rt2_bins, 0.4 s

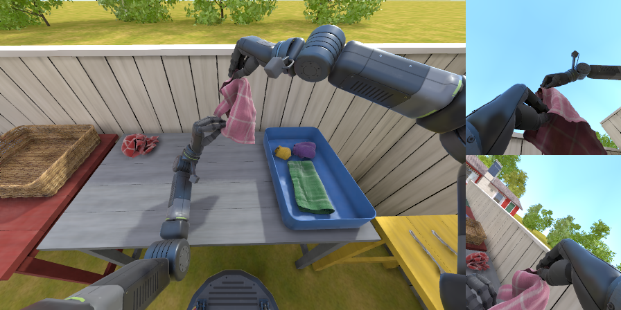R 573 -4 1229, 46 48 -74, 51 54 67, 0, tips 14 43 124, 21 50 125, 4 50 126, -12 47 122, -27 49 110. L 542 33 1076, 38 -89 25, 7 -24 -97, 0, tips 15 -43 124, 22 -50 126, 6 -49 127, -12 -47 122, -27 -49 110. Base. Head 0 43. Camera 97 -1 1382, 70 0 -71, 0 -100 0

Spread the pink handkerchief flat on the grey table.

0 129 125 122 128 128 119 255 128 128 128 128 128 128 128 128 128 128 128 128 128 128 128 128 143 135 163 140 150 255 128 128 128 128 128 128 128 128 128 128 128 128 128 128 128 128 128 128 128 128
